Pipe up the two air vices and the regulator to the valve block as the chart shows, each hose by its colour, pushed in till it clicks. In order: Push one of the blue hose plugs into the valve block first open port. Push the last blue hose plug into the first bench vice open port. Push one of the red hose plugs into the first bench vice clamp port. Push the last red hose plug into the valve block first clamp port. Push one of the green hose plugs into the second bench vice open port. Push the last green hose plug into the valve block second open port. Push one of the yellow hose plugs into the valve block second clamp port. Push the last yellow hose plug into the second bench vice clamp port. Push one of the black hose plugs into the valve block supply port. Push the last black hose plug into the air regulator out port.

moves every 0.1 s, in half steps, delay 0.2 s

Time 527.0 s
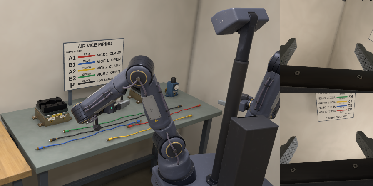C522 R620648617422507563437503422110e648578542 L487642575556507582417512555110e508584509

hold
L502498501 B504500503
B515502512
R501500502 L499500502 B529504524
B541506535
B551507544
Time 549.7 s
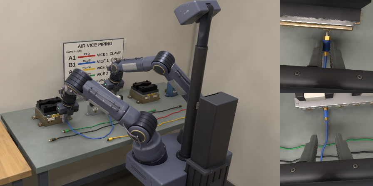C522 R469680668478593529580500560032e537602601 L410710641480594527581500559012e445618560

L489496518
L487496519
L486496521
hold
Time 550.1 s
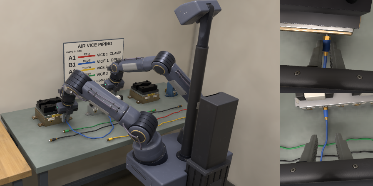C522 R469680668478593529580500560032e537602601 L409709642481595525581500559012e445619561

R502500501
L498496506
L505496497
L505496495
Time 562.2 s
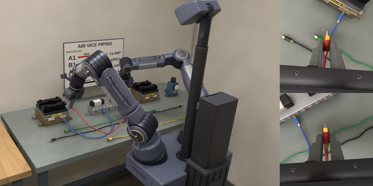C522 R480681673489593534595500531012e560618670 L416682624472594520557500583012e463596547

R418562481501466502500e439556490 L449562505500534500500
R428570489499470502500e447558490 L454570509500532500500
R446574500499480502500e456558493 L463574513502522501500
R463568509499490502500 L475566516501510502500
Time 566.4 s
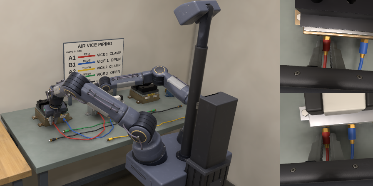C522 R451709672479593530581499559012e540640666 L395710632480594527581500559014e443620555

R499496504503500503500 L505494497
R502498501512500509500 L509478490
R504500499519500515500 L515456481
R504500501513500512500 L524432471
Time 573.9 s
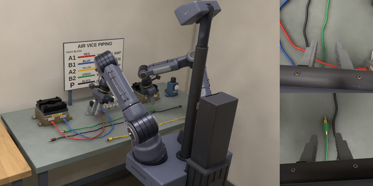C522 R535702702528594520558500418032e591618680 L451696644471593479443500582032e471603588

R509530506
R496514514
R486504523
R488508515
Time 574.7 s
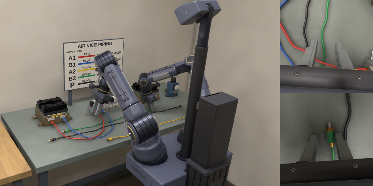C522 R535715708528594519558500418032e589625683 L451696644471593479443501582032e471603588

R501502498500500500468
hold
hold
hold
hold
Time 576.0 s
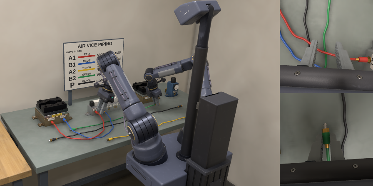C522 R548704716527594519558500418013e600618680 L460696650471593479443501582032e474604593

R592492553e554494490 L550500532
R592494553e548498490 L547498533
R592496553e546502491 L549498534
R592496553e541504492 L550500532502500501500
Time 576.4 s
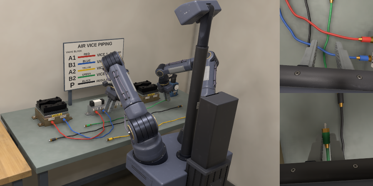C522 R568702728528594519557500418013e613616678 L471696658471593479443501582032e479606600

R591496555e539508494 L550500532
R591496555e534512497 L548500531
R590496553e532514498 L548498531
R584496549e527516499 L544498528
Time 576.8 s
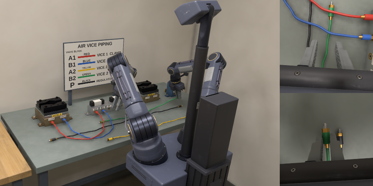C522 R588702741528594519557500418013e622617676 L482696665471593480443500582032e485610607

R577496545e522518502 L541500525
R561496535 L534500521
R543496524 L525498515
R527496513 L513498505
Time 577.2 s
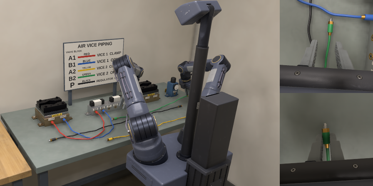C522 R604702751528594519557500418013e627620676 L491696672471593480443500582032e491613612

L504498501
hold
hold
R499498498500502500500
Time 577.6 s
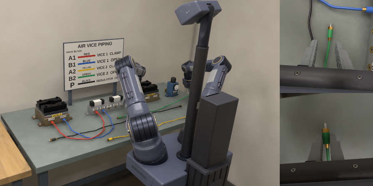C522 R608702753528594519557500418013e628621676 L492696673471593480443500582032e492614613

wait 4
R499496496
hold
hold
R499498498
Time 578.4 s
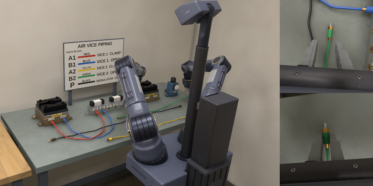C522 R608702753528594519557500418013e627621676 L492696673471593480443500582032e492614613

hold
L497502497
L492514498
L486530498
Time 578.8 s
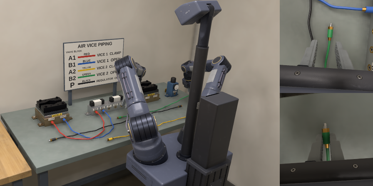C522 R608702753528594519557500418013e627621676 L492696673471593480443500582032e492614613

L482548497
L478560496e484532514
L479558492e482532514
L484546490
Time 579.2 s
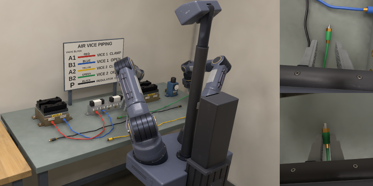C522 R608702753528594519557500418013e627621676 L489704673471593480443500582032e490618615

L488534489
L492520492
L497508497
L499502498
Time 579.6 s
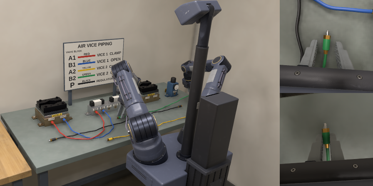C522 R608702753528594519557500418013e627621676 L486714672471593480443500582032e488621616

L499502498500500500467
hold
hold
hold
hold
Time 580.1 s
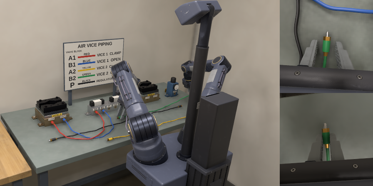C522 R608702753528594519557500418013e627621676 L486714672471593480443500582032e488622616

hold
R499494496 L499498496
R497482495 L499480496
R495466497500498500500 L501454498500502500500
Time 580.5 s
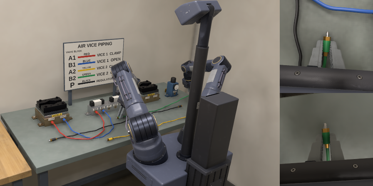C522 R608702753528594519557500418013e627621676 L486714672471593480443500582013e488622616

R489446495500490500500 L503422503500508500500
R484434492500482500500 L503406503500516500500
R478434488500472500500e508474479 L503406505500526500500e502464476
R474444487500466500500 L502420507500532500500
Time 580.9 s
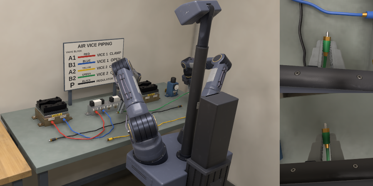C522 R605691752526594521562500422013e627616673 L486700673470593482448500586013e489614612

R470454488500464500500 L506430508500534500500
R467458485500464500500 L508438508500534500500
R465462483500466500500 L508448508500534500500
R461468482500466500500 L508454510500534500500
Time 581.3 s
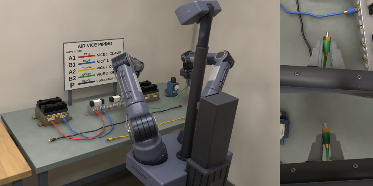C522 R600682750521594527579500439013e628612669 L487686674466593489468500595013e489609608

R456474478500464500500 L510462511500536500500
R453478475499464502500 L511468513500536500500
R449482472499464502500e506496493 L513478512500534500500
R446488471500464500500 L515484512500534500500
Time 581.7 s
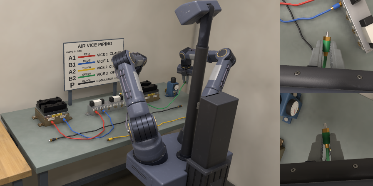C522 R590675745512594532594500465013e629607664 L489676678464593499498500600013e490604604

R444494471500464500500 L515492514502534501500
R442498470500464500500 L515498514502534501500e490504499
R441504472500464500500 L515506514500534500500
R445510475499464502500 L512512516501534498500
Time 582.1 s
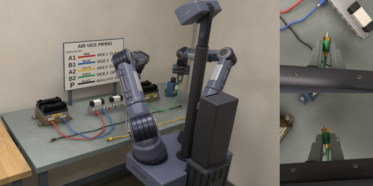C522 R578674740503594534600500492013e629606663 L493674681465593509524500597013e489604603

R447518480499464502500 L510518517501534498500
R449524482500464500500e501524521 L508526517500536500500
R450532485500464500500e501530527 L506534518500536500500
R457538491500464500500e499532527 L501538519500534500500
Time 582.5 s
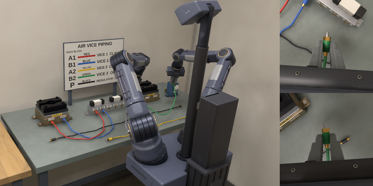C522 R567677736495594534599500516013e629607665 L495677685468593516545500589013e487605603

R458546495500464500500e498538531 L499546520500534500500
R461552498500464500500 L497552520501534498500
R462562502501466502500 L496562522501534498500
R465572507502468501500 L491572525502530501500
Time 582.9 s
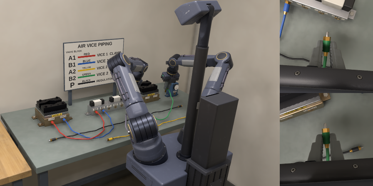C522 R557688735485594530589500545013e628616672 L495688690474594524569500572012e483610606

R468574510500478500500 L490576524502520501500
R476568512500490500500e483552533 L487570519500510500500
R485554510e487544526 L488554513500504500500
R492536508 L492536508
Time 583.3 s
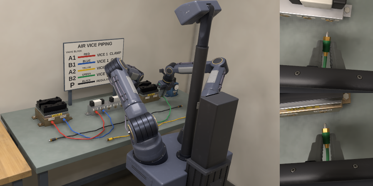C522 R550704737480594527580500559013e625627680 L493705696479594528580501560012e480619611

R496516501 L498516501
L499504498
R501498498
L499498498
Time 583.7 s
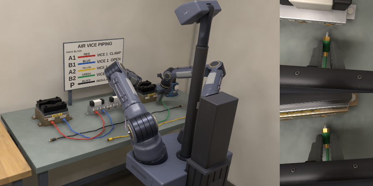C522 R549710739480594527581500559013e624631682 L492710697479594528580500559012e480622613

hold
R495496503502500501500 L497496505
R491496510503500503500 L495494511
R491496512 L493496513
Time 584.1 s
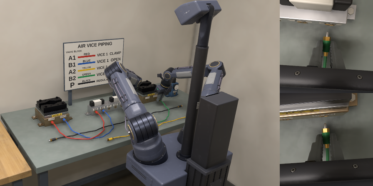C522 R548710739479594528581500559013e624631682 L492710698479593528580500560012e480623614

R491496510 L493498511
R490496508 L492498508
R491498510 L489496510e495516505
R488496513 L486496515
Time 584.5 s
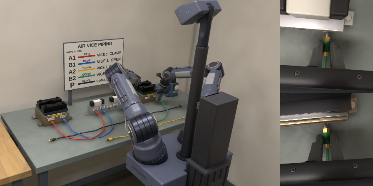C522 R547710742479594528581501559013e622632683 L491710701479594528580500560012e481625615

R487496517 L485498519504500501500
R485496519 L482498520
R484496521 L482498520
hold
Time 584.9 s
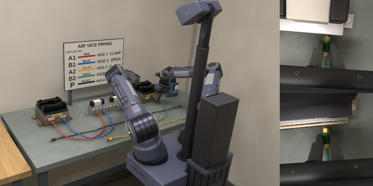C522 R545710743479594527580501559013e619634684 L489710702479594527580500560013e481628616

hold
R497496505 L495498505
R503496497 L501498496
R503496495 L502496494
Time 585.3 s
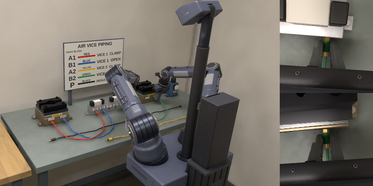C522 R545710743480594527580501559013e619634685 L489710702479594527580500560012e481628616

hold
L499496496
R501496496
R501496496502500501520 L499496496500500500520
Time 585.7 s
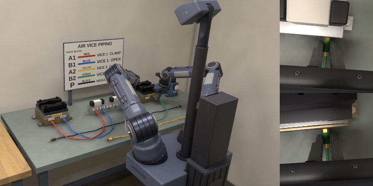C522 R545710743478593528580501559013e621632684 L489710702479593529580500559012e480626615

hold
hold
hold
hold
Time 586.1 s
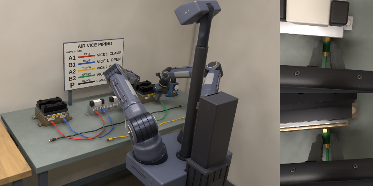C522 R545710743478593529580500560015e621632684 L489709702479594528580500559027e480626615

hold
R501496496 L501498496
R504484491 L505480489
R511468482501502498500e511486490 L512458476
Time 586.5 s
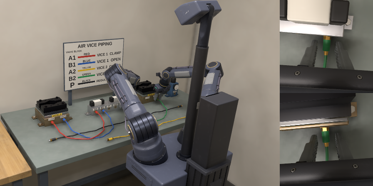C522 R546709743478593529580500559033e621632683 L490709702479594528580500559032e480626615

R520452470501504498500 L516440455500494500500
R526446463500510500500 L516434438500484500500
R528452464500520500500 L509444434500474500500
R528464466498528499500 L502462436500468500500
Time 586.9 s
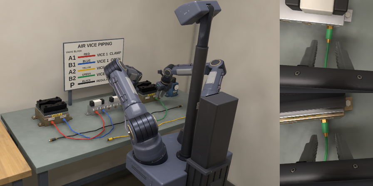C522 R550701738480593530583500556033e625625679 L493698693477593527577500564032e480615608

R527474468498534499500 L498478437500464500500e501468473
R530478466500536500500 L496486437501464498500
R530482464500536500500e505466474 L492492436498464499500
R531486463498536499500e504470476 L490498435498464499500
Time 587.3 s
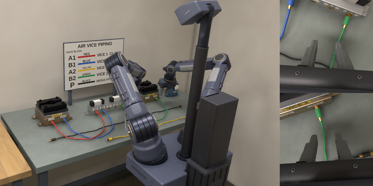C522 R556694731487593534594500535033e627614672 L493692680471593521558499581032e481606601

R532492463498536499500e500470475 L490502435500466500500
R533494461500536500500e498470475 L489502433500466500500
R533496461500536500500e498474477 L489502433500466500500
R533498461500536500500e497478479 L490502435500464500500
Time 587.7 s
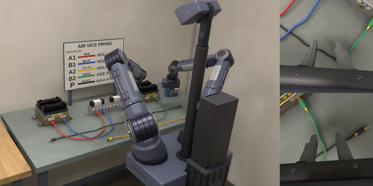C522 R563693723497594535600500508033e628607666 L491693666467593513535499594032e481601595

R531502461498536499500 L490504435498464499500
R531504461498536499500 L491502433498466499500
R531502461500536500500 L491502433500466500500
R532502459500536500500 L491504433500464500500
